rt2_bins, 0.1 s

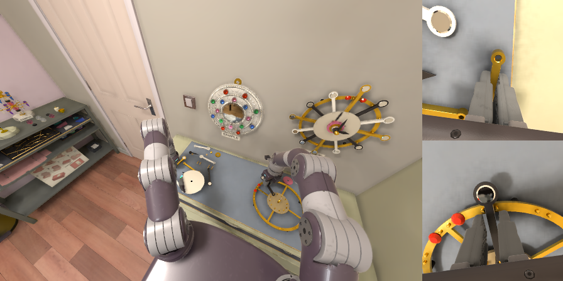R 526 -96 846, -1 0 -100, 68 -73 0, 19. L 409 481 824, 0 0 -100, 21 98 0, 9. Base. Camera 18 36 1607, 64 29 -71, 41 -91 0

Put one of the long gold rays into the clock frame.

0 128 128 132 127 128 127 205 128 128 131 128 128 128 255 128 128 128
